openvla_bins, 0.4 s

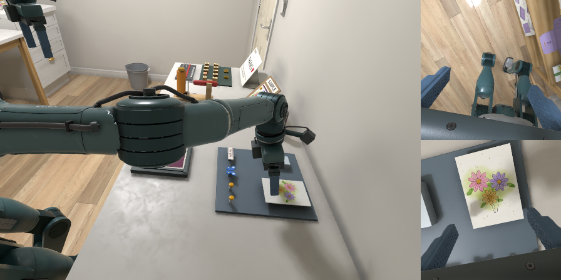R 163 96 637, 16 80 57, -5 58 -81, 98. L -509 -274 707, -7 80 60, 76 43 -49, 110. Base. Camera 524, 7 -80 -60

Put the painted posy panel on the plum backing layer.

136 131 126 128 129 127 227 128 128 128 128 128 128 255 128 128 128
